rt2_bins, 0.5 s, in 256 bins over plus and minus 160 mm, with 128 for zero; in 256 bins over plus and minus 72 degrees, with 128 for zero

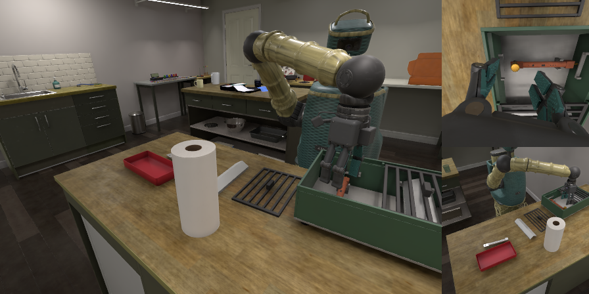R 714 190 159, 0 -1 -100, -98 22 0, 71. Camera 1271 288 453, -69 -60 -39, -64 76 -4

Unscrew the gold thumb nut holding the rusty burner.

0 128 131 126 128 128 128 180
